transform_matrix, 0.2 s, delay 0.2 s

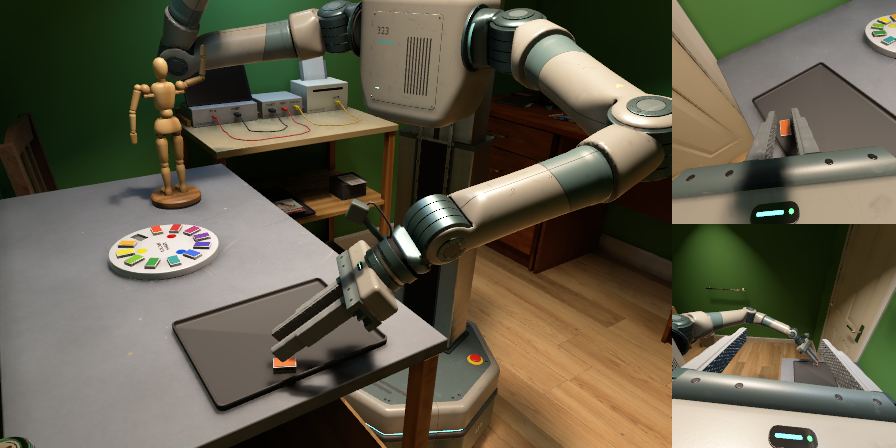R 411 -116 530, 28 93 -22, 95 -31 -10, 128. L 784 258 50, 55 -54 -63, -70 -71 0, 27. Base. Camera 1177 674 495, -70 -58 -42, -64 77 1
right matrix: 0.158 0.947 0.279 0.411 0.182 -0.306 0.934 -0.116 0.971 -0.096 -0.221 0.530; gripper: 0.128
left matrix: 0.454 -0.699 0.552 0.784 -0.443 -0.715 -0.541 0.258 0.773 0.001 -0.634 0.050; gripper: 0.027
base: 0.000 0.000 0.000

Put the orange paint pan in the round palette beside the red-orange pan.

right matrix: 0.158 0.947 0.279 0.410 0.183 -0.306 0.934 -0.116 0.970 -0.097 -0.221 0.530
left matrix: 0.453 -0.699 0.553 0.785 -0.443 -0.715 -0.541 0.259 0.774 0.001 -0.634 0.032
